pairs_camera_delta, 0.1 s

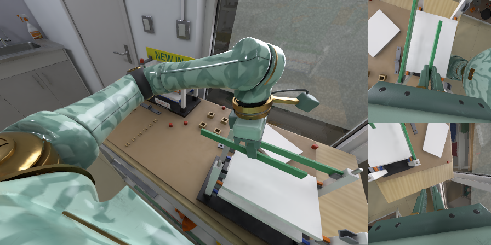R 445 84 209, 24 40 89, 50 -83 24, 16. L 172 72 340, 29 79 54, -51 61 -61, 7. Base. Head 34 45. Camera 560, 0 -71 -71

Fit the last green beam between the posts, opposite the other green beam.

R: position x=+0 y=+0 z=+0 rotation rx=+0.1 ry=+0.0 rz=+0.0 | L: position x=+38 y=+12 z=-38 rotation rx=-0.1 ry=+0.1 rz=-0.5 grip=-7
